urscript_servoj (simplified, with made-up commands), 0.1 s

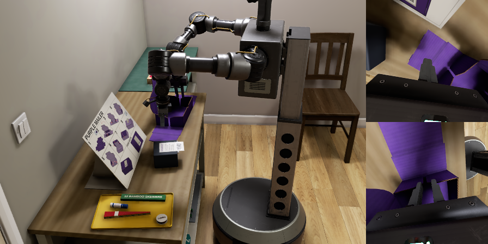R joints 94 16 -117 91 -65 8 73, 514 -150 76, -8 -1 -100, -100 -4 8, 23. L joints 100 25 -125 107 -57 -4 12, 505 206 88, 9 0 -100, 39 -92 4, 0. Torso joints 742. Base. Camera -66 1679 1015, 26 -82 -50, -96 -27 -5
right: servoj([1.6412, 0.2818, -2.0476, 1.5948, -1.1387, 0.1403, 1.2691])
right: rq_move(201)
left: servoj([1.7522, 0.4305, -2.1792, 1.8674, -0.9990, -0.0707, 0.2177])
left: rq_move(255)
set_torso([0.742])
set_base([0.000, 0.000, 0.0000])

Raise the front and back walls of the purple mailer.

right: servoj([1.6128, 0.2742, -2.0616, 1.5690, -1.1208, 0.1253, 1.2545])
right: rq_move(196)
left: servoj([1.6669, 0.5062, -2.1830, 1.7968, -0.9737, -0.1212, -0.1779])
left: rq_move(254)
set_torso([0.744])
set_base([0.000, 0.000, -0.0003])
